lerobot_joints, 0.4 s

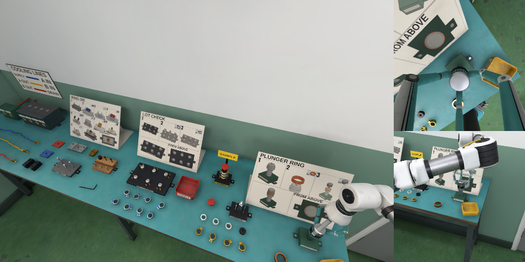R joints -18 107 16 90 -74 82 1, 477 -503 136, 0 1 -100, -100 -7 0, 41, tips 0 -26 199, 23 14 199, -24 13 199. Torso joints 283. Base. Camera 139 -6 1013, 72 5 -69, 6 -100 -1
{"j1.pos": -18.2, "j2.pos": 107.4, "j3.pos": 16.3, "j4.pos": 90.5, "j5.pos": -74.0, "j6.pos": 81.7, "j7.pos": 1.3, "grip.pos": 24, "thumb_x.pos": 0.0, "thumb_y.pos": -26.3, "thumb_z.pos": 198.9, "index_x.pos": 23.3, "index_y.pos": 13.9, "index_z.pos": 198.9, "middle_x.pos": -23.9, "middle_y.pos": 13.5, "middle_z.pos": 199.3, "t1.pos": 283.0, "forward.pos": 0.0, "left.pos": 0.0, "turn_left.pos": 0.0}

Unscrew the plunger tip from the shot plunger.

{"j1.pos": -20.7, "j2.pos": 106.3, "j3.pos": 20.3, "j4.pos": 90.0, "j5.pos": -75.3, "j6.pos": 83.7, "j7.pos": -62.7, "grip.pos": 15, "thumb_x.pos": 0.0, "thumb_y.pos": -13.4, "thumb_z.pos": 195.6, "index_x.pos": 7.2, "index_y.pos": 3.5, "index_z.pos": 193.9, "middle_x.pos": -6.0, "middle_y.pos": 4.4, "middle_z.pos": 194.2, "t1.pos": 282.4, "forward.pos": 0.0, "left.pos": 0.0, "turn_left.pos": 0.0}
